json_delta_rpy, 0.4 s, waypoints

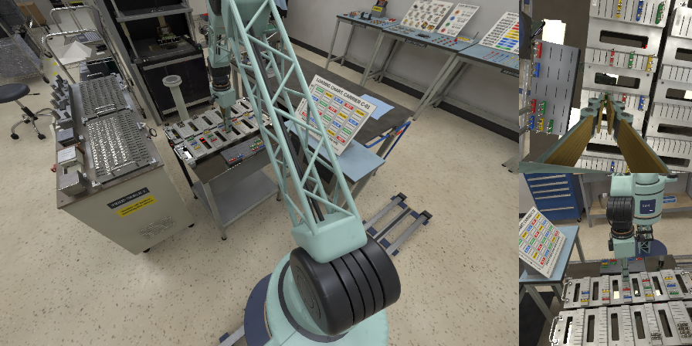R 921 -204 85, 0 0 -100, 100 7 0, 6. Camera 43 167 795, 53 -36 -77, -56 -83 0

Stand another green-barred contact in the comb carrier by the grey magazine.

{"arm": {"position": {"x": 0.2, "y": -0.3, "z": -7.7}, "rotation": {"roll": 0.1, "pitch": 0.0, "yaw": -0.1}, "grip": 0.00}}
